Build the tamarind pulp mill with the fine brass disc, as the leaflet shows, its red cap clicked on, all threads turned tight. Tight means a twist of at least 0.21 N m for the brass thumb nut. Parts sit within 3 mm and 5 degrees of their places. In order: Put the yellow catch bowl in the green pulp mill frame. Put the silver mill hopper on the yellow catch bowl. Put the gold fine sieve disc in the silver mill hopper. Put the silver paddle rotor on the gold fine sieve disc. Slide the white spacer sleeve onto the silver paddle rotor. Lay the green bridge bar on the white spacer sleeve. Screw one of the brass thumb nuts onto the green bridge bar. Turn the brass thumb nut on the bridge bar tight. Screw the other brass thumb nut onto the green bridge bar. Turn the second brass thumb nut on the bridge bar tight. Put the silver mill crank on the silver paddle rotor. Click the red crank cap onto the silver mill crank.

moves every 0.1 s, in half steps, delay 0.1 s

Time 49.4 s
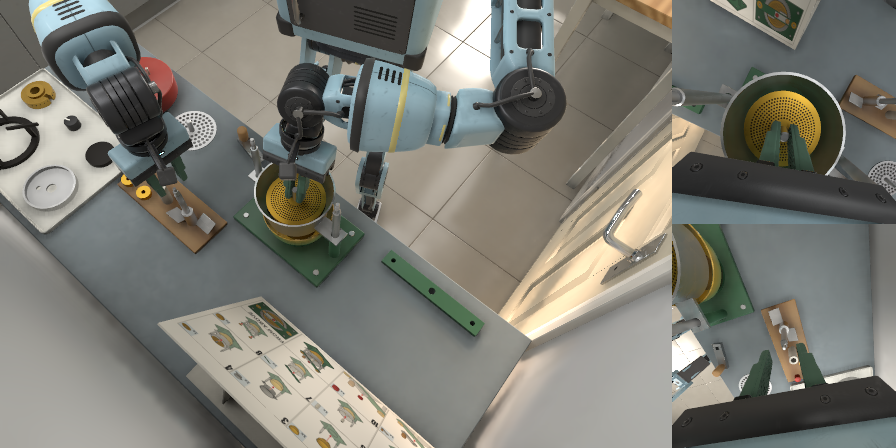C565 R436681352500600500430500429035e398614419 L487687351488597477410499543011e571633355

L502530499
L500522500
L500514500e498500501
L500506500
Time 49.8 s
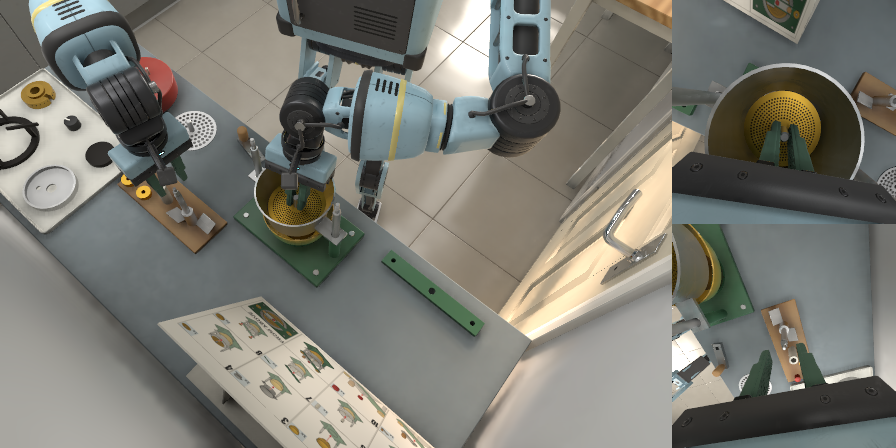C565 R436680352500600500430500429035e398614419 L488693351488597477410499543011e571636356

hold
hold
L500500500
hold
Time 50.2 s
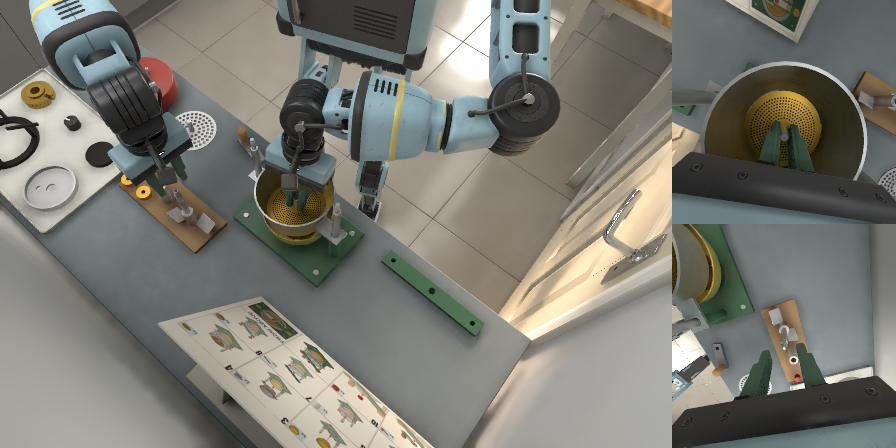C565 R436681352500600500430500429035e398614419 L487694351488597478410499543011e571635356

hold
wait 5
L500500500500500500515
hold
hold
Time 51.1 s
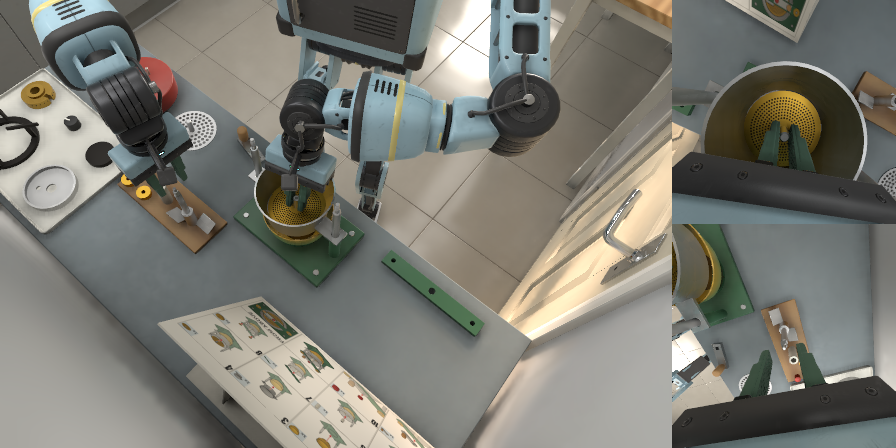C565 R436680352500600500430500429035e398614419 L487694351488597478410498543020e571635356

hold
L501496502
L503482505
L504464507
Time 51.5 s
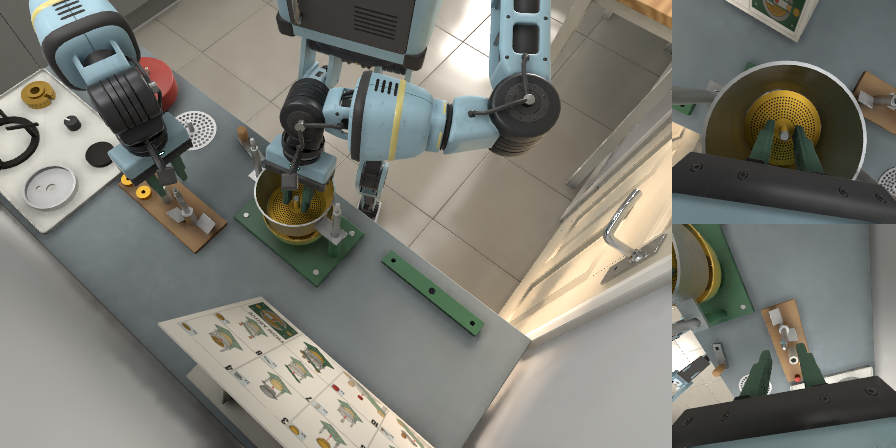C565 R436681352500600500430500429035e398614419 L488693352488597478410499543026e571635356

L506442511
L505432513
L503442510
L502456504
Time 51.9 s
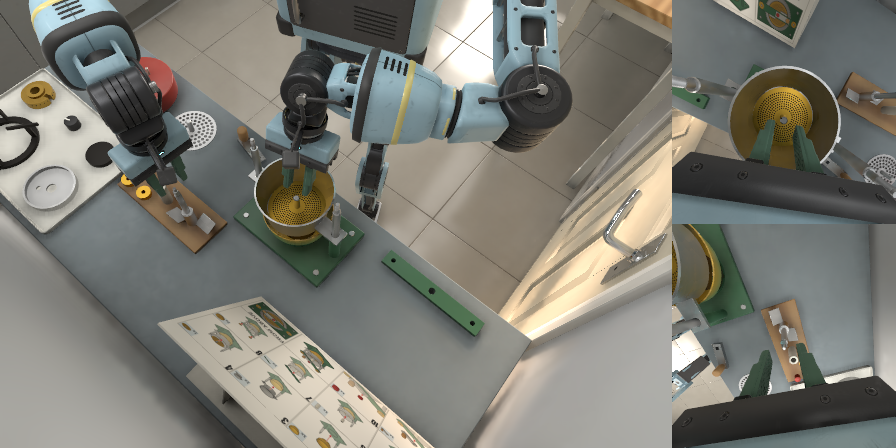C565 R436680352500600500430500429035e398613419 L489680354488597477410498543026e572630355

L505460497502496499500
L513458491502490499508e507472496
L532458483504482498500e520470496
L546458475505474497509
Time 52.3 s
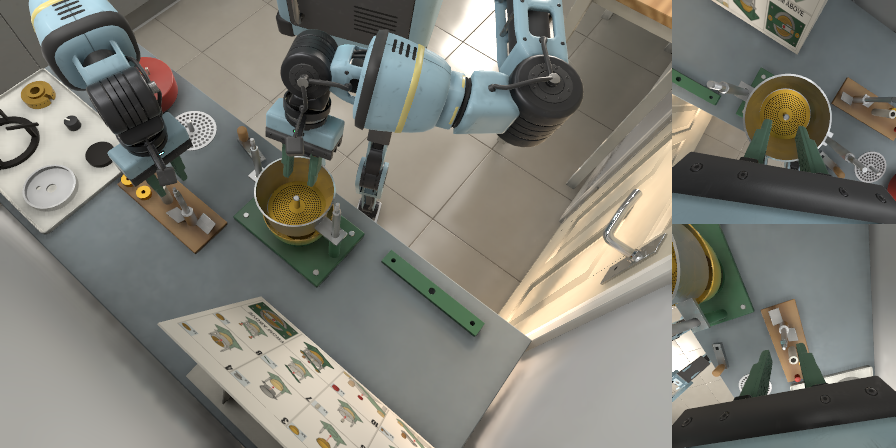C565 R436680352500600500430500429035e398614419 L491671353489597478408499538034e573625354

L555460471508468498500
L555458468508464498507
L558462469508464498500
L556466470506466499500
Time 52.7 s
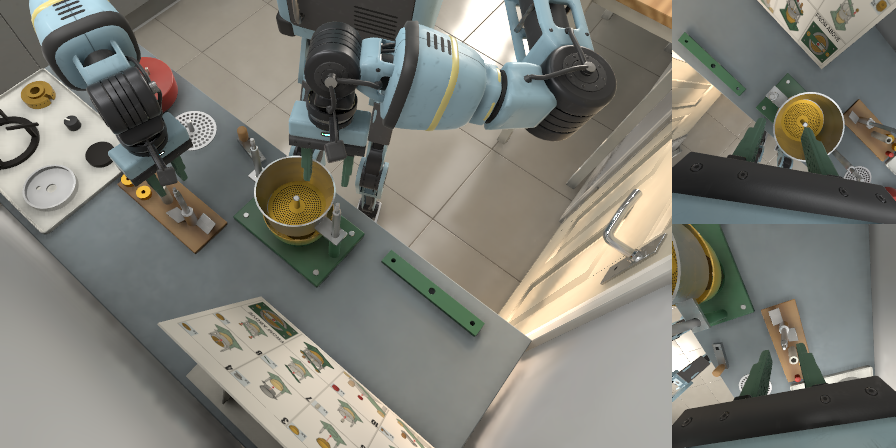C565 R436680352500600500430500429035e398614419 L503662346496598482401499514050e581621354

L551474473506468499500
L544484476504474500500
L531494481504482500500
L525500487504484500503
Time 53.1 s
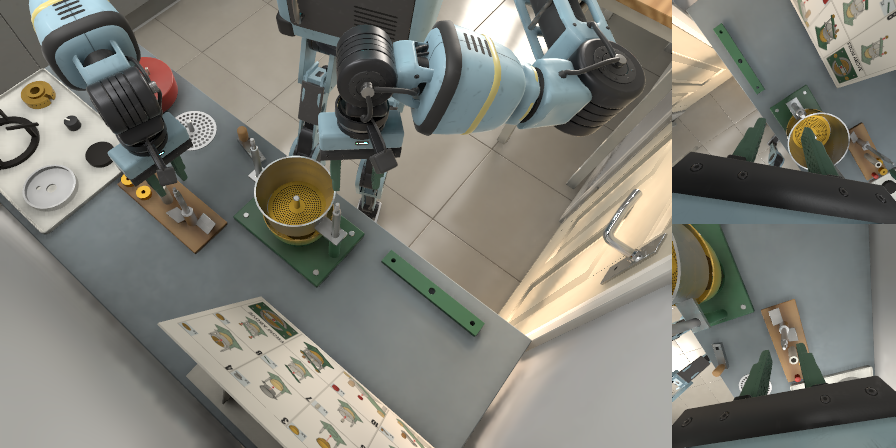C565 R436680352500600500430500429035e398614419 L514657340500599485400499493050e589618355

L530508484503482501500
L539520479504478500500
L544544476504474500500e534514509
L546568475505472502500
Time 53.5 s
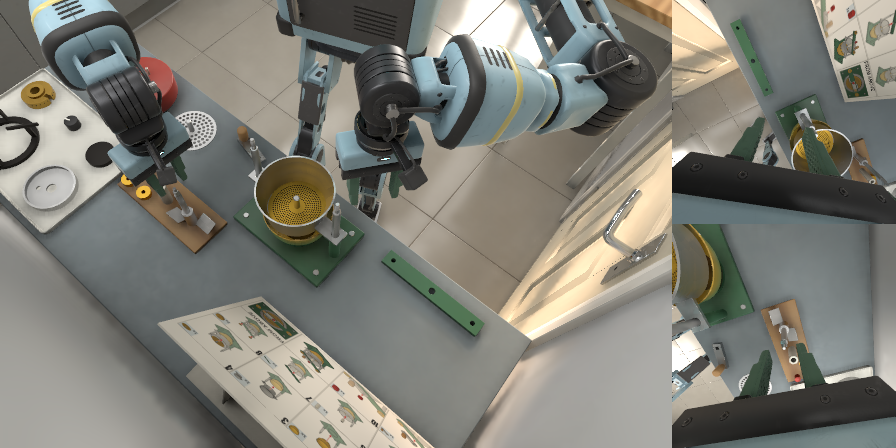C565 R436680352500600500430500429035e398614419 L521660336502599489403499477053e594620356

L549582474505470502500
L551588473505470502500
L551590473505470502500
L552590474506468503500
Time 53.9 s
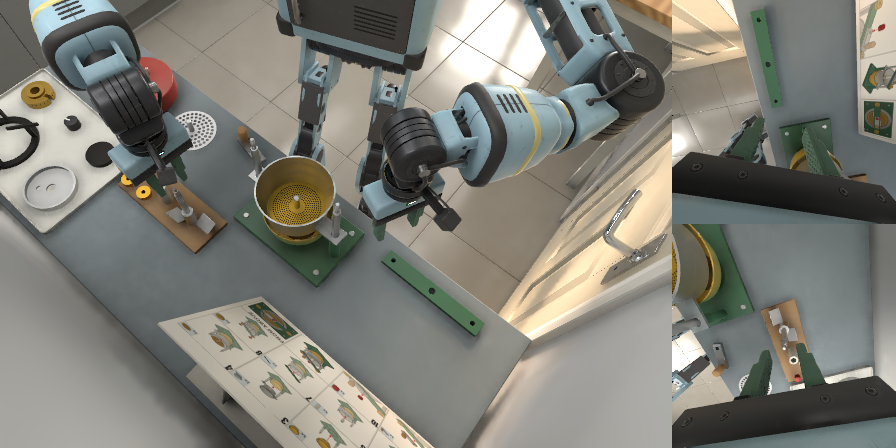C565 R436681352500600500430500429035e398614419 L532679330503600494410500456053e602627359

L551590473505468504500
L551588473504470503500e525528516
L548584474504472503500e519524515
L544574476502474504500e514524513
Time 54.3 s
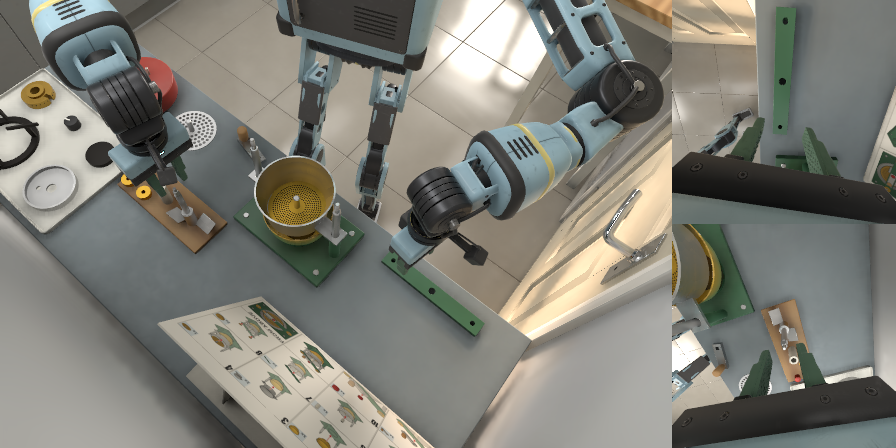C565 R436681352500600500430500429035e398614419 L543699324501600499424500435053e609635363

L533556482502480504500
L519536490501488502500
L508516494500494500500
L502504499500498500500
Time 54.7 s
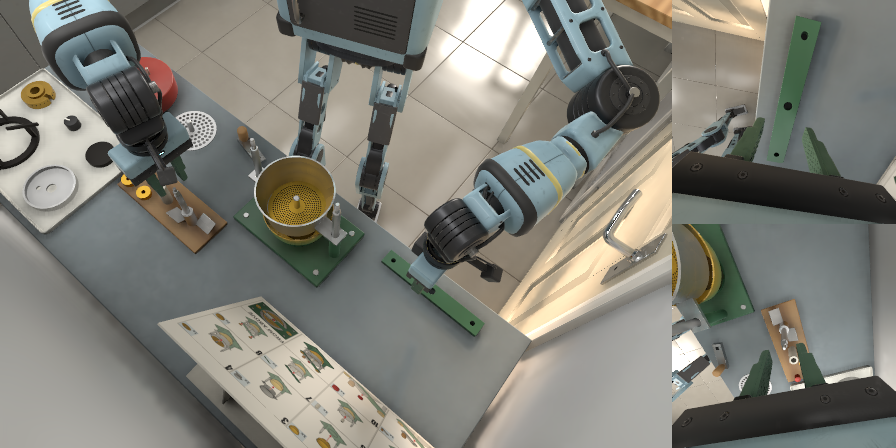C565 R436680352500600500430500429035e398614419 L549710320499600501433500426053e611639365

hold
hold
R501516502
R499532503502502499500
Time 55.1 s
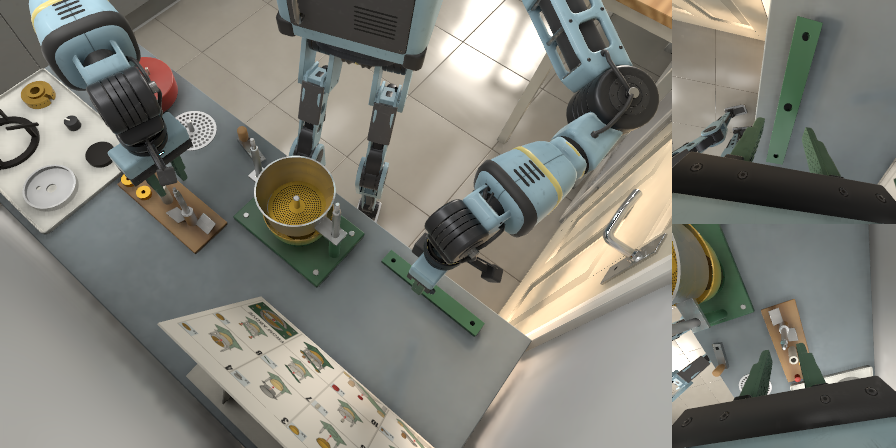C565 R436681352500600500430500429035e398614419 L549710320499600501433500426053e611640365

R499542503
R500542500
R500542500
R500542500
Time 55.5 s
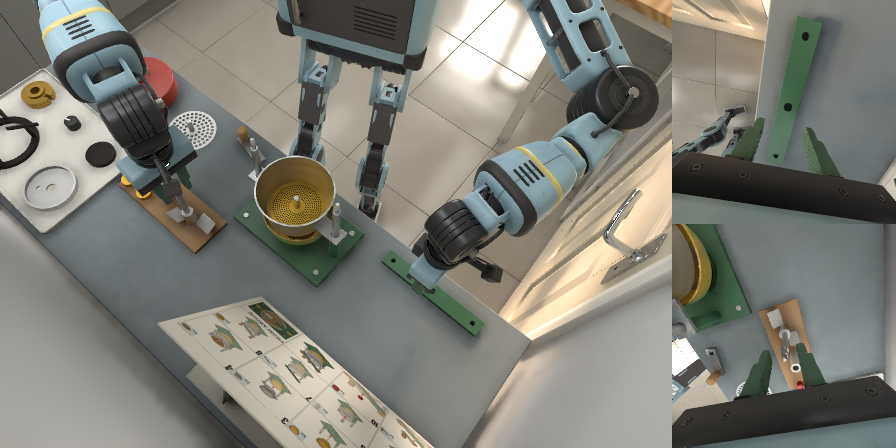C565 R436690353501600501429501430035e399618419 L549710320499600501433500426053e611640365

R500538500
R498532501
R499516498
R500506500
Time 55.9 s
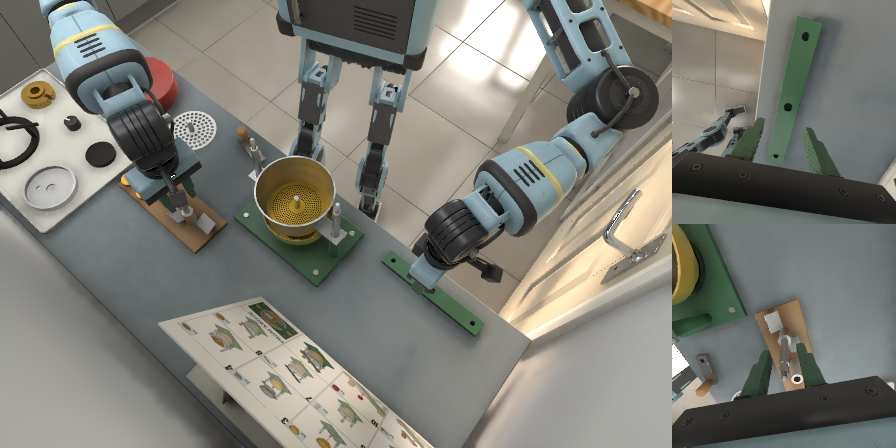C565 R436697353501600501429501430035e400622418 L549710320499600501433500426053e611640365

hold
R500500500500500500465
hold
hold
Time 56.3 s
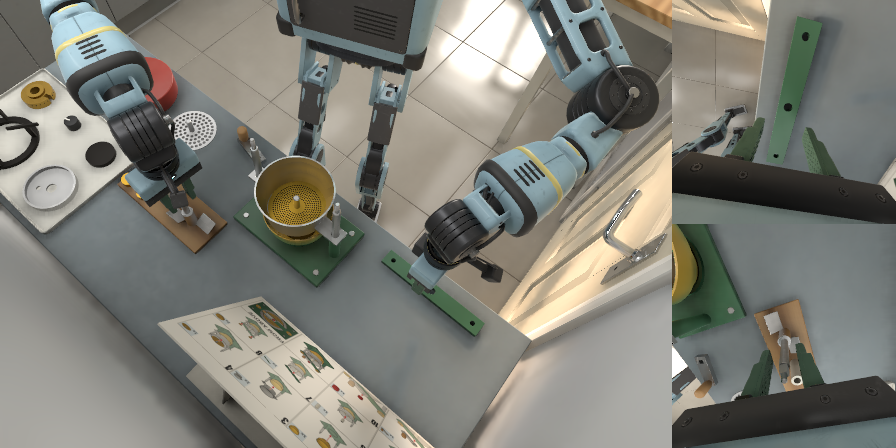C565 R436698353501600501429501430025e400622418 L549710320499600501433500426053e611640365

hold
hold
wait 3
R501480502
R503456501
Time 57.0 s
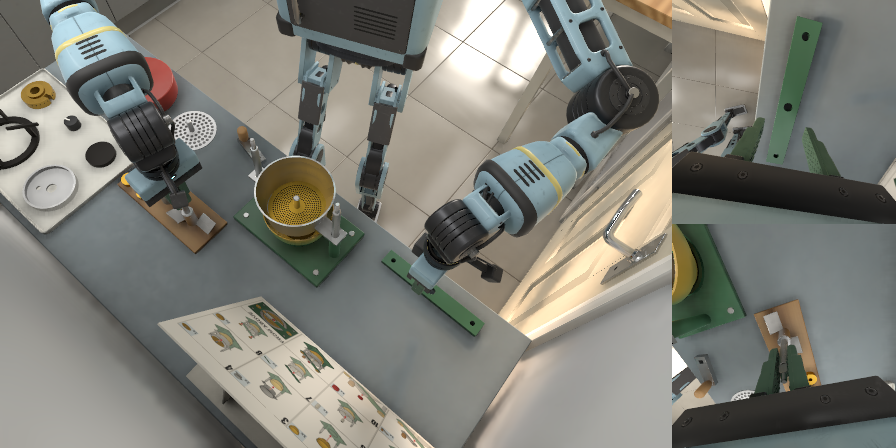C565 R436698353501600501429501430011e400622418 L549710320499600501433500426053e611640365

R508428498
R518410499
R534400500
R546400498e516446487
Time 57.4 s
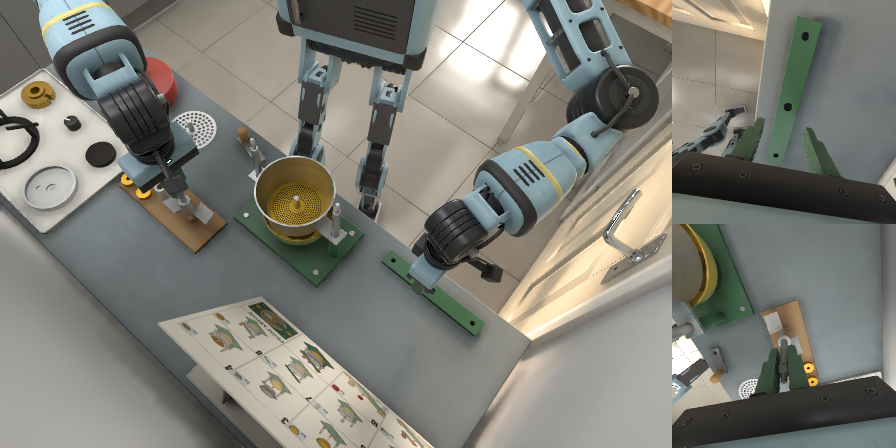C565 R438683353501600501429501430011e399616418 L549710320499600501433500426053e611640365

R555404498e525446482
R560406497
R563408498
R567412498
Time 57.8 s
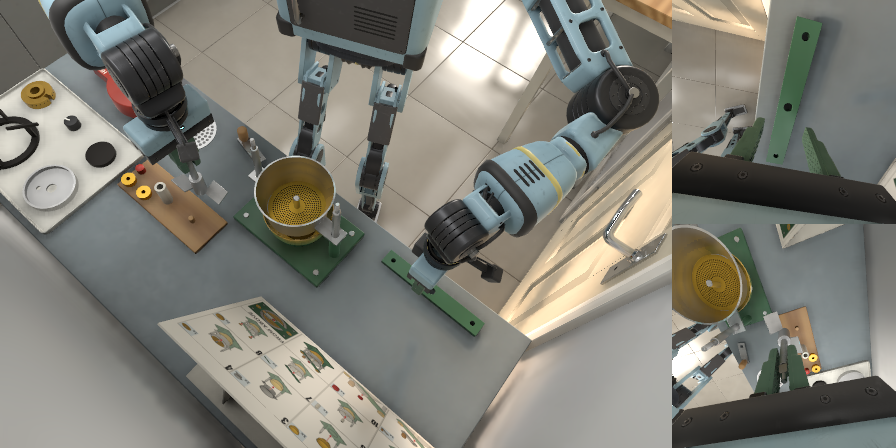C565 R449662352501600501429501430011e404604415 L549710320499600501433500426053e611639365

R573416497
R580424496
R585440498
R583458499
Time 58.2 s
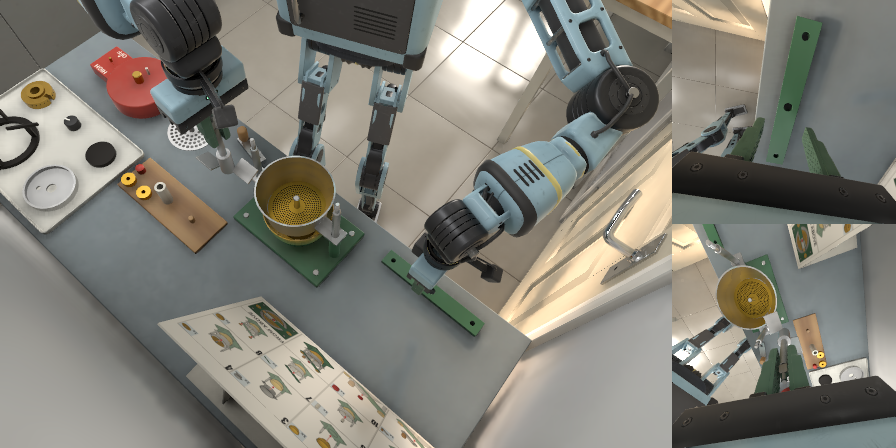C565 R465644352501600501429501430011e414595409 L549710320499600501433500426053e611640365

R567476498
R551492498
R545504499
R546516498
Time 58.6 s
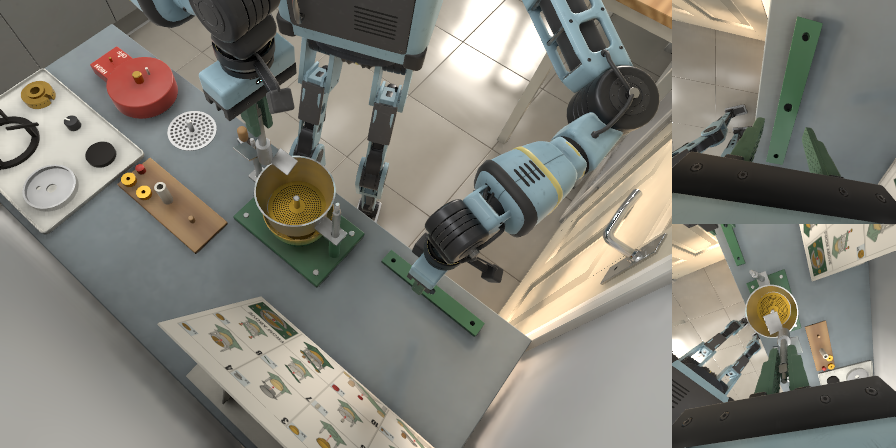C565 R480638351500600501429501430011e425592405 L549710320499600501433500426053e611640365

R542544498
R531572499
R515590499e502538490
R503592501
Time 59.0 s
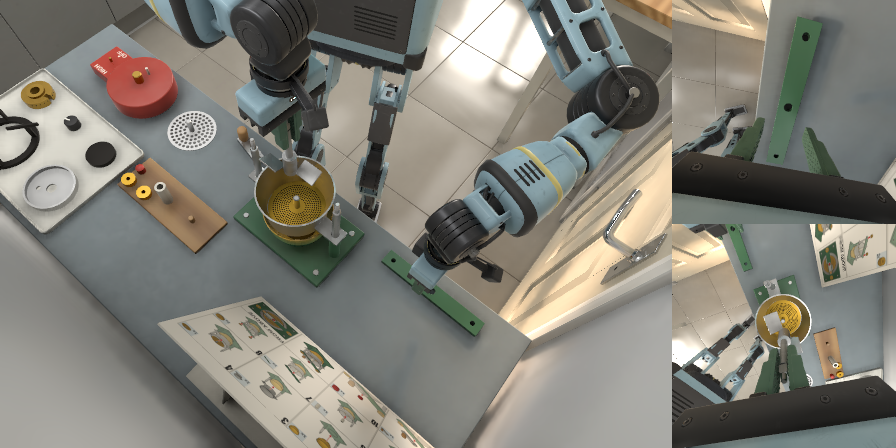C565 R489647351500600501429501430011e431596401 L549710320499600501433500426053e611640365

R498572501
R500544500
R500520500
hold
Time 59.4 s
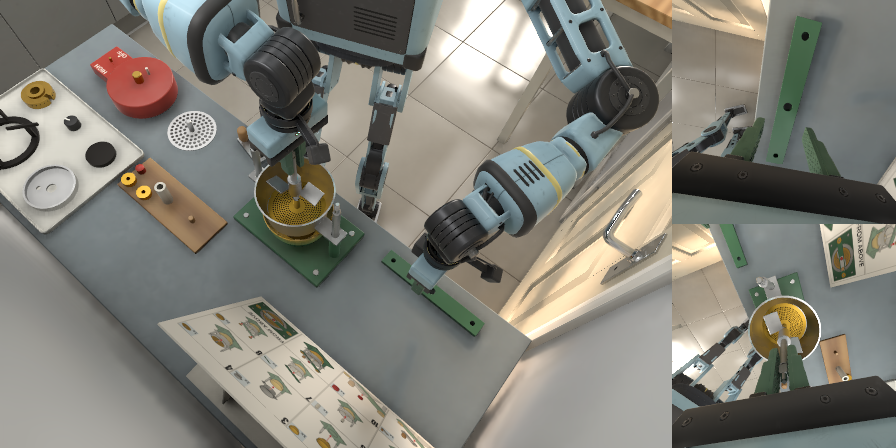C565 R490663351501600501429501430011e430604400 L549710320499600501433500426053e611640365

R500500500
hold
hold
R500502500
